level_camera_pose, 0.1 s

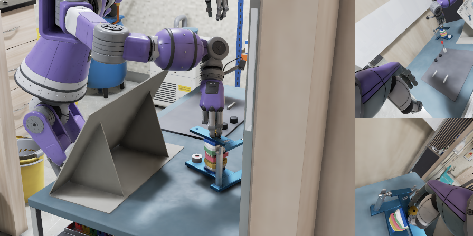R 104 662 1429, 0 100 0, -11 0 -99, 17, tips 13 30 124, 24 61 125, 6 64 125, -10 43 56. L 140 507 2127, 0 100 0, -59 0 81, 39, tips 15 -20 124, 24 -73 125, 7 -74 126, -10 -41 66. Base. Camera 798, 0 40 92, 100 0 0
R526665607500600500489500401017t500500500i500500500m500500500r500500500 L535627782500600500441500581039t500500500i500500500m500500500r500500500 B500500500

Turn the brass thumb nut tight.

R525666607500600500489500401003t502503500i500499500m500498500 Li500499500m499499500
